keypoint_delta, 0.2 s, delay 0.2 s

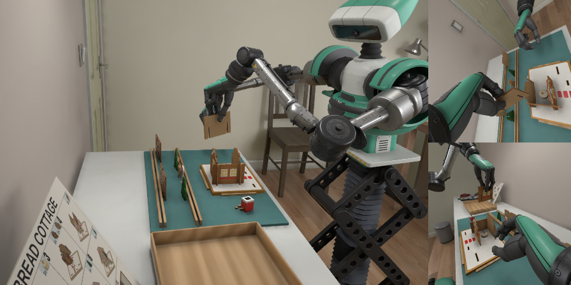R 43 420 1417, 38 72 -58, -58 -31 -76, 19, tips 15 30 125, 24 64 125, 6 64 125, -10 40 66, -21 39 60. L 26 313 1181, -11 98 -14, 70 -3 -72, 0, tips 15 -38 124, 24 -52 126, 6 -53 126, -10 -43 56, -22 -42 51. Base. Camera 1387, 1 32 95, 100 -5 0

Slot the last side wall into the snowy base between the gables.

R500500500497499497503501503t500500500i500500500m500499500r500500499l500500500 L522519555484499503494499510t501490497i498506498m500504498r500500499l500500500 B500500500
